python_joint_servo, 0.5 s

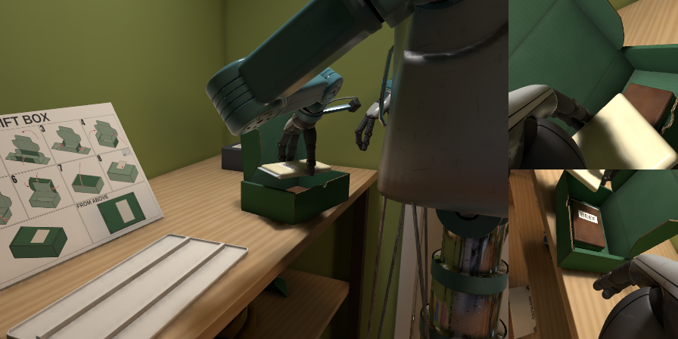R joints -20 96 -11 118 91 -31 -24, 325 -382 943, -12 -13 -98, 67 72 -17, 96, tips 15 -12 123, 22 107 124, 4 107 125. L joints 56 15 -85 107 21 -78 64, 393 -53 929, -1 -1 -100, -89 46 0, 91, tips 15 4 124, 21 -101 125, 4 -101 126. Torso joints 398. Base. Camera -159 844 1181, 59 -77 -24, -80 -61 0
right.servo_j([-0.348, 1.684, -0.196, 2.057, 1.581, -0.538, -0.420])
right.gripper.move(0.096)
right.move_thumb(0.015, -0.012, 0.123)
right.move_index(0.022, 0.107, 0.124)
right.move_middle(0.004, 0.107, 0.125)
left.servo_j([0.977, 0.254, -1.487, 1.867, 0.367, -1.353, 1.118])
left.gripper.move(0.091)
left.move_thumb(0.015, 0.004, 0.124)
left.move_index(0.021, -0.101, 0.125)
left.move_middle(0.004, -0.101, 0.126)
torso.move(0.398)
base.move(0.000, 0.000, 0.000)

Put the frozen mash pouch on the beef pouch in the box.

right.servo_j([-0.349, 1.682, -0.195, 2.056, 1.583, -0.539, -0.423])
right.move_thumb(0.015, -0.011, 0.123)
right.move_index(0.021, 0.107, 0.124)
right.move_middle(0.004, 0.107, 0.126)
left.servo_j([0.988, -0.093, -1.493, 1.453, 0.278, -1.494, 1.393])
left.gripper.move(0.076)
left.move_thumb(0.016, -0.018, 0.126)
left.move_index(0.021, -0.086, 0.128)
left.move_middle(0.004, -0.094, 0.126)
